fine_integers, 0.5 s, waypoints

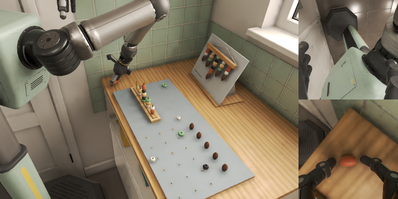R 507 -170 20, 5 43 -90, 100 -6 3, 41, tips 0 -30 145, 23 103 129, 0 28 147, -23 102 129. L 226 -169 481, -22 3 -98, -82 -55 16, 126, tips 0 76 145, 23 -74 147, 0 -74 147, -23 -74 147. Camera -411 -705 728, 73 27 -63, 35 -94 1
50662,-17048,1995,-20424,-19296,-4996,4104,0,-3028,14497,2303,10253,12912,0,2846,14696,-2303,10240,12880,22610,-16908,48082,26795,-14537,-3150,12610,0,7574,14486,2303,-7407,14654,0,-7407,14654,-2303,-7407,14654

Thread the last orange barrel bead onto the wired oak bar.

50721,-17100,1530,-20425,-19301,-4987,1060,0,-1891,14499,2303,10312,12846,0,1759,14703,-2303,10215,12871,22583,-16858,48086,26791,-14535,-3149,12610,0,7574,14486,2303,-7408,14653,0,-7408,14654,-2303,-7407,14654
